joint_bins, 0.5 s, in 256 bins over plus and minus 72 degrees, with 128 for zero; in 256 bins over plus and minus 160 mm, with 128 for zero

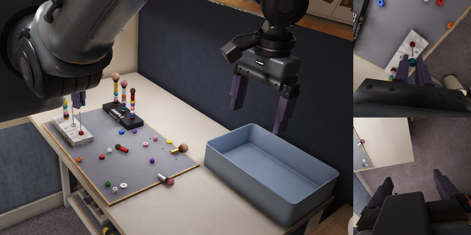R joints 3 132 6 126 -68 38 135, 344 -409 485, 0 0 -100, 0 -100 0, 94. L joints 87 73 -115 124 -67 -16 -107, 322 355 169, 0 0 -100, -91 -42 0, 19. Torso joints 687. Base. Camera -151 -746 792, 57 66 -49, 78 -62 7

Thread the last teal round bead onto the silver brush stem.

128 128 128 128 128 128 128 255 128 142 130 119 129 133 113 41 128 128 128 128
